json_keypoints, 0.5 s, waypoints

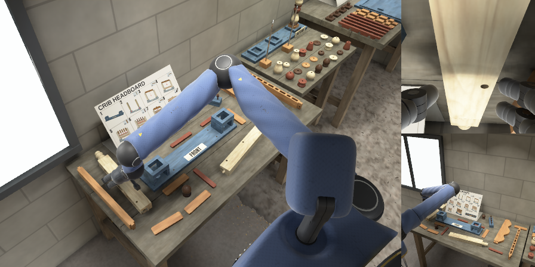R 792 167 748, 61 8 -79, -13 99 0, 68, tips 0 -46 177, 15 44 178, -15 44 178. Base. Camera -61 349 1889, 55 -39 -74, -57 -82 1
{"arm": {"points": [719.0, 158.0, 842.5, 798.2, 123.9, 748.3, 786.6, 210.8, 747.9], "thumb": [0.0, -45.9, 176.8], "index": [15.2, 44.2, 178.1], "middle": [-15.2, 44.2, 178.1]}, "base": [0.0, 0.0, 0.000]}

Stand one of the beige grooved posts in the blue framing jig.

{"arm": {"points": [717.9, 157.8, 825.8, 797.4, 123.6, 731.6, 785.6, 211.0, 731.3], "thumb": [0.0, -45.6, 176.7], "index": [15.2, 44.1, 178.0], "middle": [-15.2, 44.1, 178.0]}, "base": [0.0, 0.1, 0.000]}
